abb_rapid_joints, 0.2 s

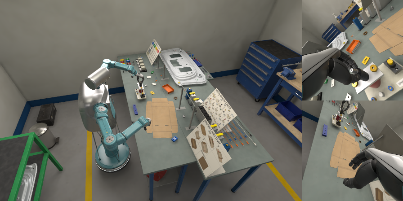R joints 75 84 -68 114 105 -60 -25, 413 -335 248, 0 0 -100, 62 78 0, 40, tips 15 19 124, 24 74 125, 7 74 125. L joints 97 77 -101 105 66 -51 39, 505 405 197, 1 0 -100, -100 0 -1, 18, tips 15 -30 125, 24 -61 125, 6 -63 126. Torso joints 382. Base. Camera 213 -1251 1466, 18 70 -69, 97 -25 0
T_ROB_R: MoveAbsJ [75.3,84.2,-67.7,114.1,104.7,-59.9,-25.4], vmax, fine, tool0;
T_ROB_R: g_MoveTo 39.9;
T_ROB_R: Set_thumb [14.5,19.1,124.2];
T_ROB_R: Set_index [23.9,74.1,125.3];
T_ROB_R: Set_middle [6.7,73.9,124.8];
T_ROB_L: MoveAbsJ [96.8,76.5,-100.8,105.5,65.7,-50.6,38.8], vmax, fine, tool0;
T_ROB_L: g_MoveTo 17.5;
T_ROB_L: Set_thumb [15.2,-29.6,124.8];
T_ROB_L: Set_index [23.5,-61.0,125.3];
T_ROB_L: Set_middle [6.4,-63.3,125.9];
Set_torso [382.4];
Set_base [0.0,0.0,0.0];

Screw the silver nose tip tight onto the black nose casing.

T_ROB_R: g_MoveTo 40.0;
T_ROB_R: Set_thumb [14.7,19.6,124.2];
T_ROB_R: Set_index [23.9,73.7,125.3];
T_ROB_R: Set_middle [6.7,73.6,124.8];
T_ROB_L: MoveAbsJ [96.7,76.5,-100.8,105.4,65.8,-50.5,38.6], vmax, fine, tool0;
T_ROB_L: g_MoveTo 2.5;
T_ROB_L: Set_thumb [15.7,-33.8,123.5];
T_ROB_L: Set_index [23.5,-57.1,125.3];
T_ROB_L: Set_middle [6.4,-60.8,124.6];
Set_base [-0.1,0.0,0.0];
